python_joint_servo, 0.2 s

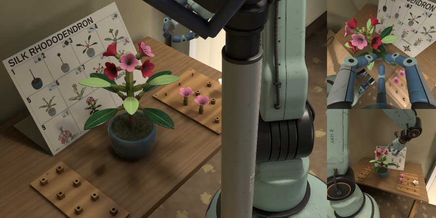R joints 45 8 117 51 68 8, 388 -148 341, 42 53 -74, 26 -85 -46, 23, tips 0 -21 145, 16 10 145, -17 10 145. Torso joints 309. Base. Camera -293 659 1016, 49 -56 -66, -75 -66 0
arm.servo_j([0.792, 0.144, 2.048, 0.891, 1.183, 0.140])
arm.gripper.move(0.023)
arm.move_thumb(0.000, -0.021, 0.145)
arm.move_index(0.016, 0.010, 0.145)
arm.move_middle(-0.017, 0.010, 0.145)
torso.move(0.309)
base.move(0.000, 0.000, 0.000)

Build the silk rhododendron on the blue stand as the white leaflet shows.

arm.servo_j([0.837, 0.326, 1.900, 0.834, 1.248, 0.196])
arm.gripper.move(0.014)
arm.move_thumb(0.000, -0.015, 0.144)
arm.move_index(0.010, 0.006, 0.143)
arm.move_middle(-0.011, 0.007, 0.143)
